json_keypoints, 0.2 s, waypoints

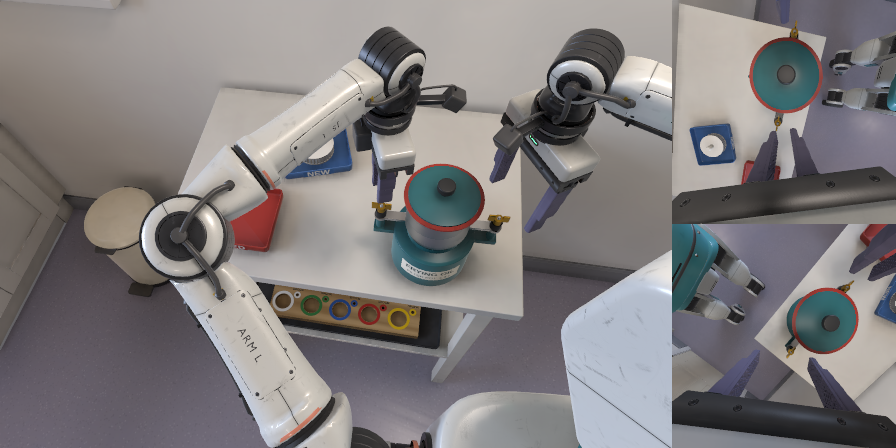R 462 24 266, -1 0 -100, 88 47 -1, 88. L 479 230 250, 0 0 -100, -96 -28 0, 24. Base. Camera 49 233 890, 48 9 -87, 10 -99 -5
{"right": {"points": [462.2, 24.0, 385.9, 413.8, -1.6, 266.2, 509.3, 48.9, 265.6]}, "left": {"points": [478.7, 229.9, 370.2, 458.0, 224.1, 250.1, 500.1, 236.2, 250.2]}, "base": [0.0, 0.0, 0.000]}

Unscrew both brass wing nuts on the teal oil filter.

{"right": {"points": [470.0, 24.9, 370.9, 437.8, 14.8, 250.8, 502.9, 34.6, 251.0]}, "left": {"points": [478.7, 229.6, 370.4, 458.4, 223.7, 250.3, 500.5, 235.8, 250.6]}, "base": [-0.1, 0.0, 0.000]}
